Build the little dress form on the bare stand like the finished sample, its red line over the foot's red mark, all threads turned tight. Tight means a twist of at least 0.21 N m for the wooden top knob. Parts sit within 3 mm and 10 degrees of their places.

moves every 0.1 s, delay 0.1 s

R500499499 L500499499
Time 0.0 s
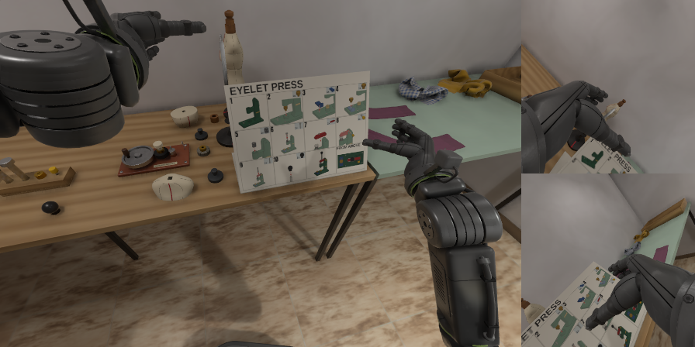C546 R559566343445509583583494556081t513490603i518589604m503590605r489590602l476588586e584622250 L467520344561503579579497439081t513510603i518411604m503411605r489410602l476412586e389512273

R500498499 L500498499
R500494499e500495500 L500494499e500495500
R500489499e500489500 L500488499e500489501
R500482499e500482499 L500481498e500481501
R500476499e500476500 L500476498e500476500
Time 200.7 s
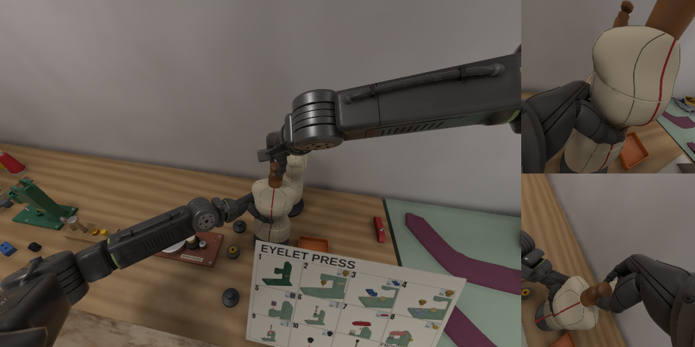C546 R506587341501600502466498594015t512519605i514556606m505538559r491535552l482534546e583522295 L505633340586547479476500403058t513493605i518419607m503426606r489424603l477424591e403605282

Rt501496500i500504500
Rt499496500i501504500
R500500499t494498500i507501500
Rt487502500i512498500
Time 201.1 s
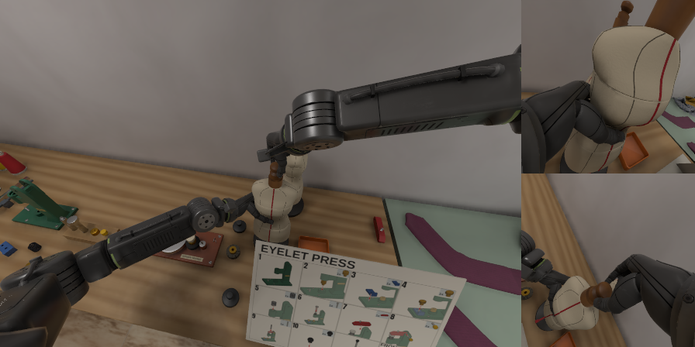C546 R506587341501600502466498594020t514516605i513559606m505538559r491535552l482534546e583522295 L505633340586547479476500403058t513493605i518419607m503426606r489424603l477424591e403605282

Rt485506499i514494499
Rt489508499i509493499
Rt498509499i502492499
Rt506511499i496489498
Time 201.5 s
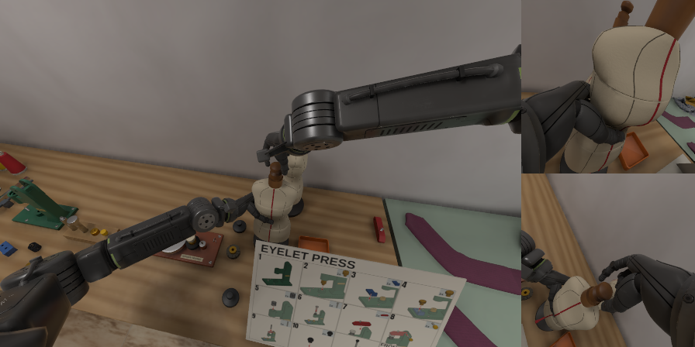C546 R506587341501600502466498594014t499520604i527555605m505538559r491535552l482534546e583522295 L505633340586547479476500403058t513493605i518419607m503426606r489424603l477424591e403605282

Rt509512499i493488497
Rt510509500i494491498
Rt510508500
R501500499t511508499i494492497
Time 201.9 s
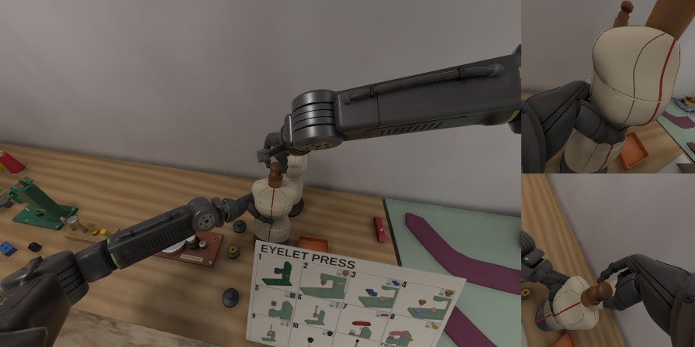C546 R506587341501600502466498594008t500523604i526550605m505538559r491535552l482534546e583522295 L505633340586547479476500403058t513493605i518419607m503426606r489424603l477424591e403605282

Rt512509498i494492496
Rt512510498i493491496
Rt512511497i493491496
Rt512512497i494490496
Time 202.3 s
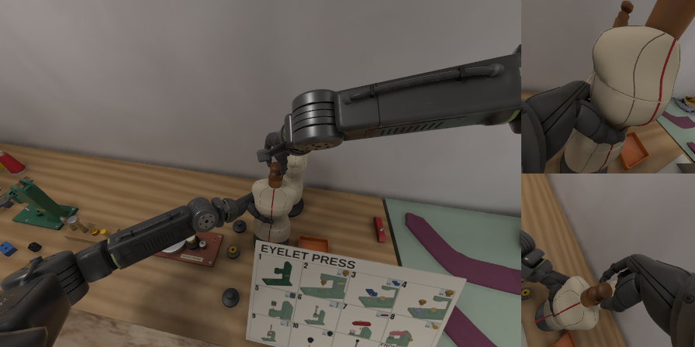C546 R506587341501600502466498594012t504521605i522553606m505538559r491535552l482534546e583522295 L505633340586547479476500403058t513493605i518419607m503426606r489424603l477424591e403605282

Ri495489497
Rt509513497
Rt504500500i497500500
Rt502496499i499503499
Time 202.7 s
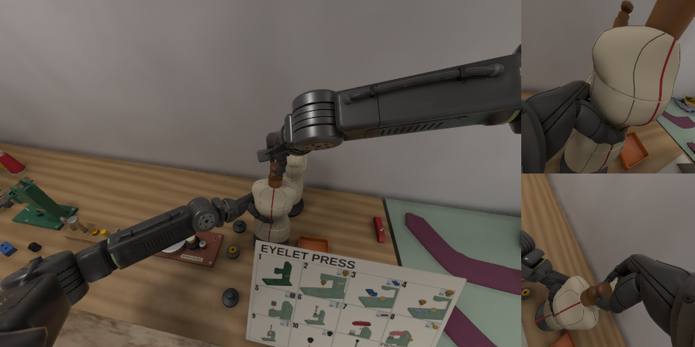C546 R506587341501600502466498594016t513519605i513556606m505538559r491535552l482534546e583522295 L505633340586547479476500403058t513493605i518419607m503426606r489424603l477424591e403605282

Ri500504499
Rt496498500i504502500
Rt489500500i510500500
Rt485504500i514495500
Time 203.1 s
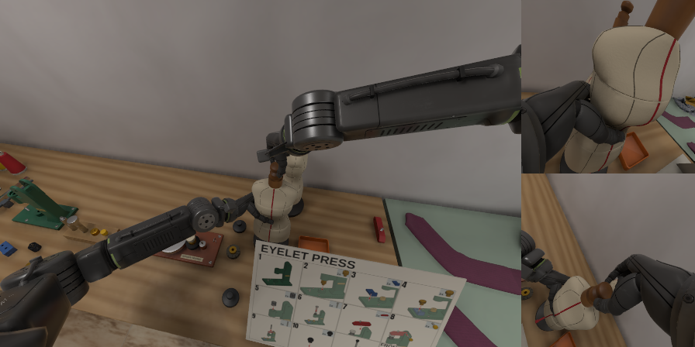C546 R506588341501600502466498594021t514515604i514560605m505538559r491535552l482534546e583522295 L505633340586547479476500403058t513493605i518419607m503426606r489424603l477424591e403605282

Rt486507500i512494500
Rt494508500i505492500
Rt503511500i498490499
Rt509513499i493487497
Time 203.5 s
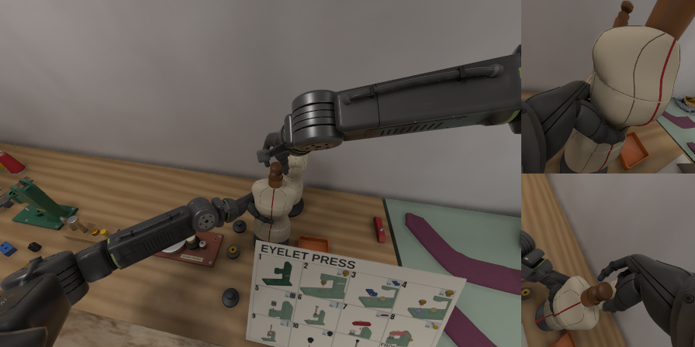C546 R506588341501600502466498594012t497521604i528554606m505538559r491535552l482534546e583522295 L505633340586547479476500403058t513493605i518419607m503426606r489424603l477424591e403605282

Rt511509499
Ri494491497
Rt511508499
Rt511509498i493491496
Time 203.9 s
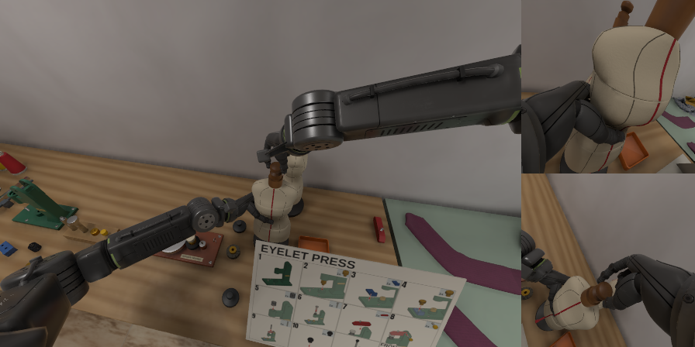C546 R506588341501600502466498594008t500523604i526550606m505538559r491535552l482534546e583522295 L505633340586547479476500403058t513493605i518419607m503426606r489424603l477424591e403605282

Rt512509498i493491496
Rt512510498i492491496
Rt512511497i493490496
Rt511512497 Lt501472495
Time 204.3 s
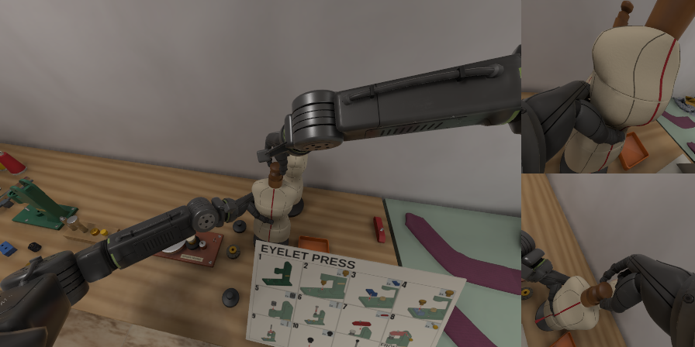C546 R506588341501600502466498594014t506520605i519555606m505538559r491535552l482534546e583522295 L505633340586547479476500403058t513493605i518419607m503426606r489424603l477424591e403605282

Rt510513497i497488496
Rt505501500i497500500
Rt503498500i498502500
Rt502496500i499504500
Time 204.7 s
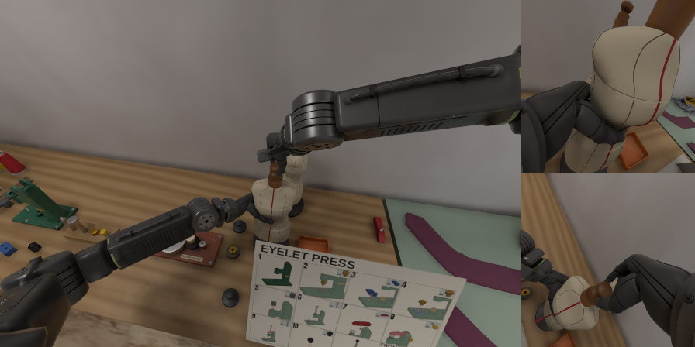C546 R506588341501600502466498594016t513518605i513556606m505538559r491535552l482534546e583522295 L505633340586547479476500403058t512493605i518419607m503426606r489424603l477424591e403605282

Rt499497499i502503499
Rt492499499i507501499
Rt486503500i513497500
Rt485506500i514494500
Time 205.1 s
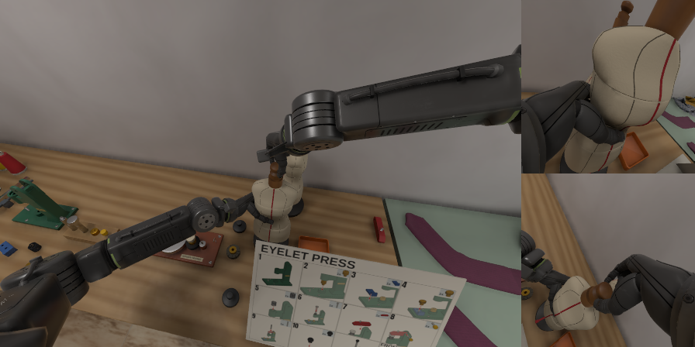C546 R506588341501600502466498594021t512515604i515560605m505538559r491535552l482534546e583522295 L505633340586547479476500403058t512493605i518419607m503426606r489424603l477424591e403605282

Rt491508500i508493500
Rt500510500i501491499
Rt507512500i495488498
Rt509512499i493488497
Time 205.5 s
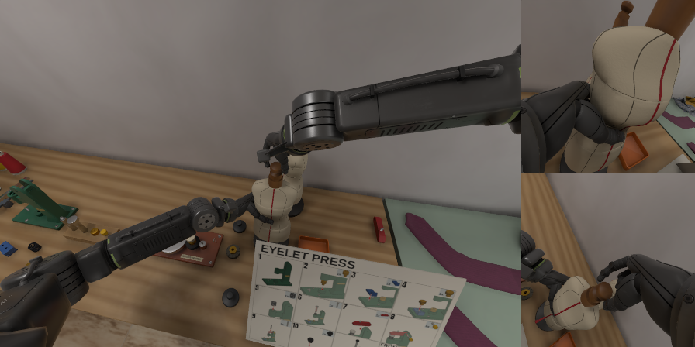C546 R506588341501600502466498594010t499523604i528552605m505538559r491535552l482534546e583522295 L505633340586547479476500403058t512493605i518419607m503426606r489424603l477424591e403605282

Rt510508499i494491497
Rt510508499i493491497
Rt511508499i493492497
Rt511509498i493492496
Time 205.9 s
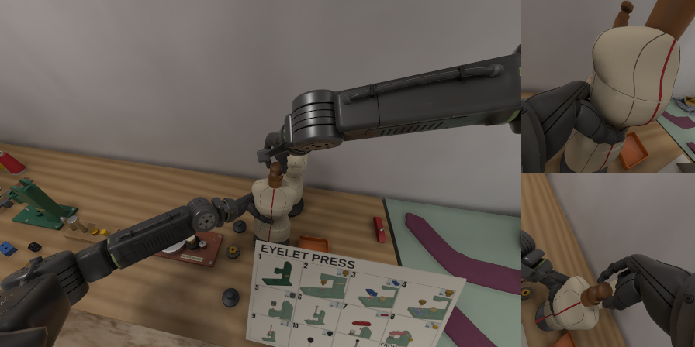C546 R506587341501600502466498594009t501523605i525550606m505538559r491535552l482534546e583522295 L505633340586547479476500403058t512493605i518419607m503426606r489424603l477424591e403605282

Rt512510498i494491496
Rt512511497i494490496
Rt511512497i494489496
Rt510513496
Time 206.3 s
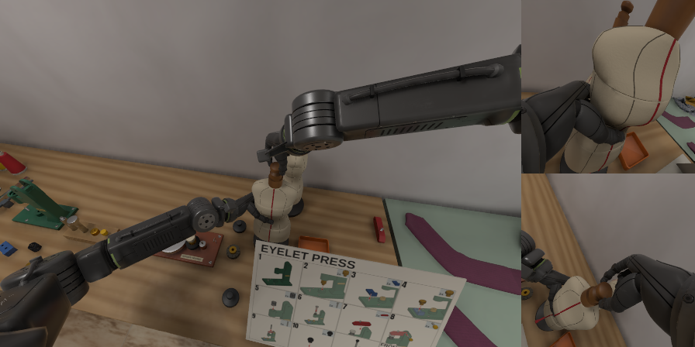C546 R506587341501600502466498594014t507520605i520554606m505538559r491535552l482534546e583522295 L505633340586547479476500403058t512493605i518419607m503426606r489424603l477424591e403605282

Ri497488496
Rt503499500i497501500
Rt502496500i499504500
Rt500496500
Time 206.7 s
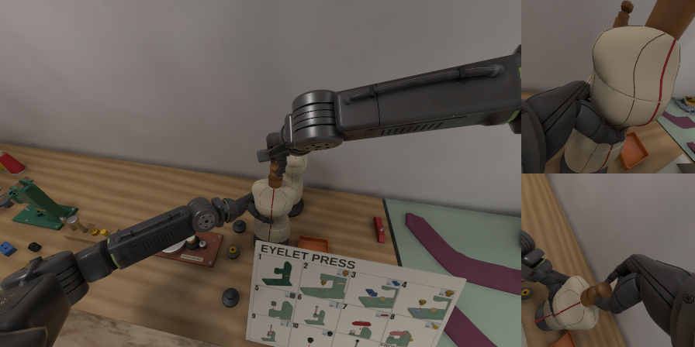C546 R506588341501600502466498594016t514518604i512556606m505538559r491535552l482534546e583522295 L505633340586547479476500403058t512493605i518419607m503426606r489424603l477424591e403605282

Rt495498500i505502500
Rt488502500i511499500
Rt485505500i515495500
Rt488508500i511493500
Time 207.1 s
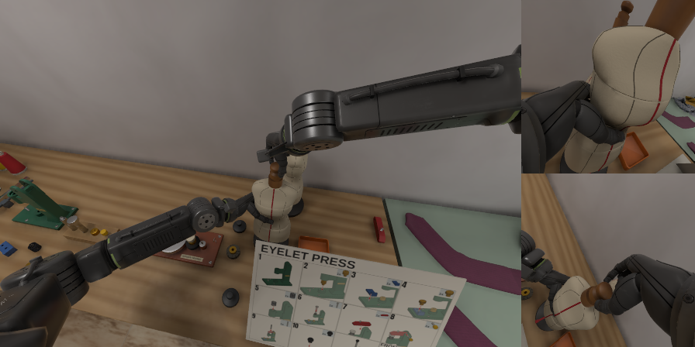C546 R506588341501600502466498594021t509515605i518559606m505538559r491535552l482534546e583522295 L505633340586547479476500403058t512493605i518419607m503426606r489424603l477424591e403605282

Rt496509500i504492499
Rt504511499i496489498
Rt509512499i493488497
Rt511509499
